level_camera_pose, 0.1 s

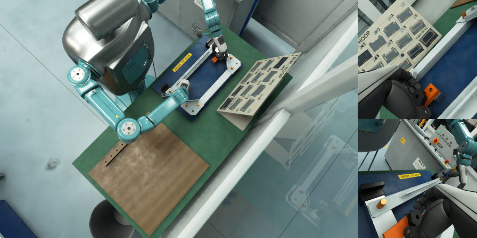R 26 1126 426, 1 100 0, 34 0 94, 42, tips 15 18 124, 21 75 125, 4 75 125. L 231 1125 656, -1 100 1, -68 -1 73, 42, tips 15 -18 124, 21 -76 126, 4 -76 125. Base. Camera 1201, 0 97 23, 100 0 0
R506781356501600500534500594042t500500500i500500500m500500500 L558781414499600501432499573042t500500500i500500500m500500500 B500500500

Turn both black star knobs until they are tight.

R507782356500600500498500600042m500501500 L558781413500600501410499544043t500501500
